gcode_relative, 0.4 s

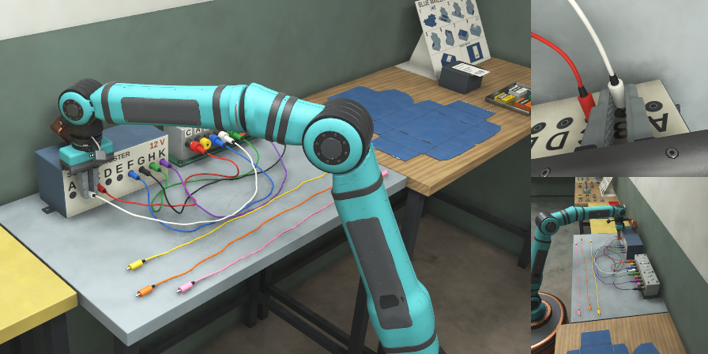R 837 165 65, 3 -1 -100, 25 97 0, 13. Camera -125 1131 865, 41 -77 -49, -87 -50 6

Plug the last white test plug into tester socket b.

G91 G1 X-8.3 Y1.7 Z-0.4 A0.0 B0.0 C0.0 S0.4
